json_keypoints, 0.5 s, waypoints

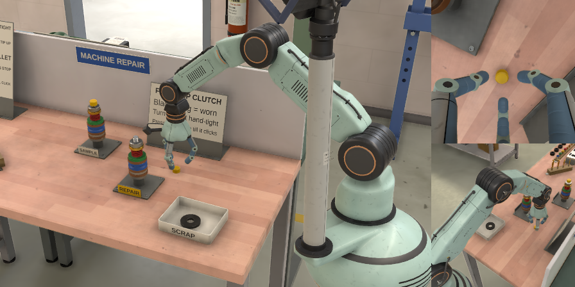R 529 258 42, 1 1 -100, 59 -81 0, 51, tips 0 -34 147, 29 17 147, -29 17 147. Base. Camera -838 962 1000, 73 -46 -50, -52 -85 1
{"arm": {"points": [528.1, 257.4, 161.5, 508.4, 287.3, 41.6, 550.2, 229.4, 41.5], "thumb": [0.0, -33.7, 146.5], "index": [29.3, 16.7, 146.6], "middle": [-29.1, 16.9, 146.5]}, "base": [0.0, 0.0, 0.000]}

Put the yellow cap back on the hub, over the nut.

{"arm": {"points": [526.3, 259.2, 139.2, 511.8, 282.0, 19.2, 543.2, 238.4, 19.1], "thumb": [0.0, -25.1, 145.5], "index": [19.7, 11.7, 144.6], "middle": [-20.5, 12.0, 144.5]}}
